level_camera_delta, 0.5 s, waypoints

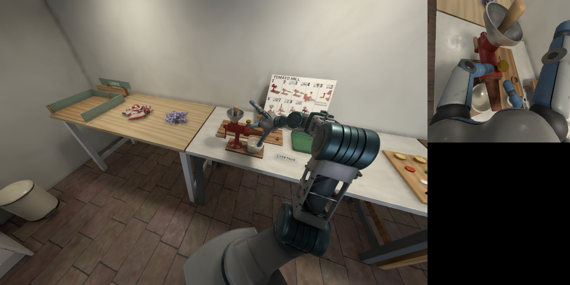R 226 455 681, -47 53 70, 86 8 51, 34, tips 0 -27 157, 123 0 139, 0 27 157, -123 0 139. Base. Camera 673, 0 66 75, 100 0 0

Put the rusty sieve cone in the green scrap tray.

R523510487479528549507t500497500i500500500m500503500r499500499 B500500500
